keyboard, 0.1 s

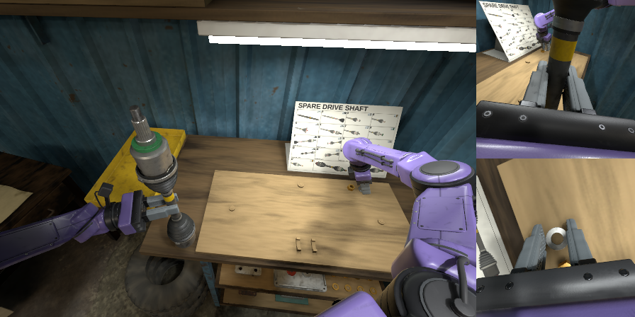R 512 686 522, 45 88 -12, -27 0 -96, 31. L -169 475 308, 97 0 25, 25 2 -97, 25. Base. Head -23 45. Camera 715, 0 71 71, 100 0 0

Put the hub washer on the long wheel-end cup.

R> x10 L> x10
